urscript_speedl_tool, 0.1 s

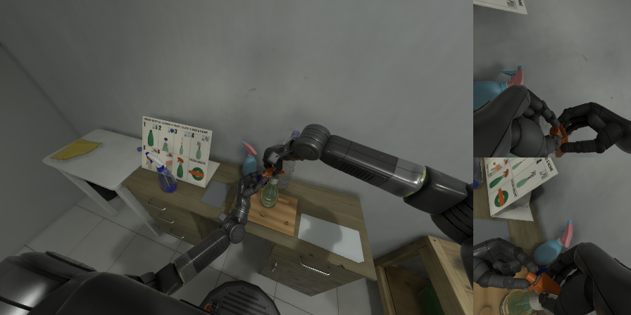R 130 445 397, 1 100 -2, -45 3 89, 17, tips 17 31 124, 22 63 125, 4 62 124, -13 59 121, -28 60 109. L 92 461 382, 80 -52 31, 39 4 -92, 2, tips 10 -34 124, 18 -57 126, 7 -45 63, -11 -43 56, -22 -42 51. Base. Head 17 43. Camera 689, 0 69 72, 100 0 0

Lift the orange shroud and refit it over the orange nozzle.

speedl(in_tool([0.008, -0.004, -0.023, 0.00, 0.00, 0.00]), a=5) # right
rq_move(250) # right
set_thumb([0.000, 0.000, 0.000]) # right
set_index([0.000, 0.000, 0.000]) # right
set_middle([0.000, 0.000, 0.000]) # right
set_ring([0.000, 0.000, 0.000]) # right
set_little([0.000, 0.000, 0.000]) # right
speedl(in_tool([0.000, 0.000, 0.000, 0.00, 0.00, 0.00]), a=5) # left
rq_move(255) # left
set_thumb([0.020, -0.032, -0.017]) # left
set_index([0.010, 0.020, -0.021]) # left
set_middle([0.000, 0.000, 0.000]) # left
set_ring([0.000, 0.000, 0.000]) # left
set_little([0.000, 0.000, 0.000]) # left
set_base([0.000, 0.000, 0.00])
set_head([0.00, 0.00])
